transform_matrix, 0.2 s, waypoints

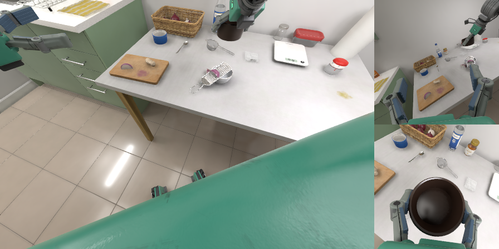R 530 -333 1003, 66 -19 -73, -28 -96 0, 92. L 515 145 1076, 53 -84 -7, -84 -52 -13, 116. Base. Camera 107 -23 1199, 48 -18 -86, -34 -94 0
right matrix: 0.700 -0.280 0.657 0.530 -0.206 -0.960 -0.189 -0.333 0.684 -0.003 -0.730 1.003; gripper: 0.092
left matrix: -0.072 -0.843 0.533 0.515 -0.129 -0.522 -0.843 0.145 0.989 -0.130 -0.071 1.076; gripper: 0.116
base: 0.000 0.000 0.000

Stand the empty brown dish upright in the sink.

right matrix: 0.699 -0.280 0.658 0.530 -0.205 -0.960 -0.190 -0.332 0.685 -0.003 -0.729 1.003; gripper: 0.083
left matrix: -0.074 -0.843 0.533 0.515 -0.129 -0.522 -0.843 0.146 0.989 -0.131 -0.070 1.076
base: 0.056 0.117 0.076
